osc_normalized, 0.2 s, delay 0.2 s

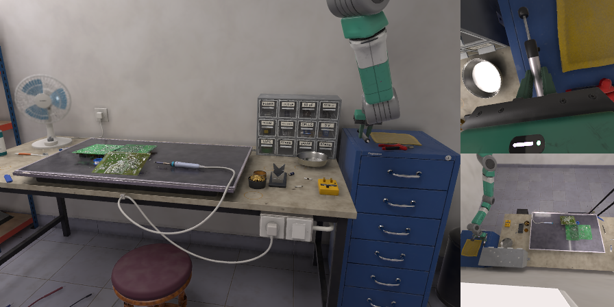R 581 -79 875, 34 7 -94, 19 -98 0, 18. Base. Camera -925 -17 1236, 89 34 -31, 36 -93 0

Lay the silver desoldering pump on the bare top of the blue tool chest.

[-0.001, -0.001, -0.014, 0.002, 0.004, 0.000, 1.00, 0.000, 0.000, 0.000]
